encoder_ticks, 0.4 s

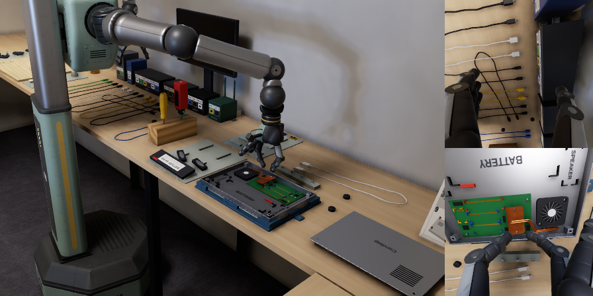R joints 100 77 -122 57 -71 13 -30, 409 -721 856, 0 -1 -100, -21 98 -1, 23, tips 0 -21 145, 23 103 129, 0 20 146, -23 101 130. L joints 139 78 -138 134 -84 7 -38, 357 377 965, 0 0 -100, 100 0 0, 126, tips 0 76 145, 23 -74 147, 0 -74 147, -23 -74 147. Torso joints 728. Base. Camera -400 -1792 1532, 46 78 -42, 87 -50 2
3181,2923,658,2700,1235,2198,1710,23,0,-21,145,23,103,129,0,20,146,-23,101,130,3634,2936,483,3575,1087,2127,1619,126,0,76,145,23,-74,147,0,-74,147,-23,-74,147,728,0,0,2048

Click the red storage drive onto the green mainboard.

3184,2913,671,2731,1225,2183,1741,35,0,-28,145,23,103,129,0,27,146,-23,102,129,3634,2936,483,3574,1087,2127,1619,126,0,76,145,23,-74,147,0,-74,147,-23,-74,147,728,0,0,2048
